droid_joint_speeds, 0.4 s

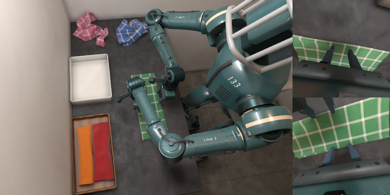R joints 67 32 -95 132 52 -93 100, 310 -77 43, 22 0 -98, 0 -100 0, 42. L joints 80 4 -98 80 -93 81 75, 420 -51 42, -10 0 -99, -1 -100 0, 43. Torso joints 325. Camera 511 372 1063, -12 -40 -91, -99 15 6

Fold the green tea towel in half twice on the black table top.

[-0.02, -0.09, -0.01, -0.07, -0.01, -0.01, 0.00, 0.62, -0.03, -0.08, -0.01, -0.08, -0.01, -0.01, 0.04, 0.60, 0.000]
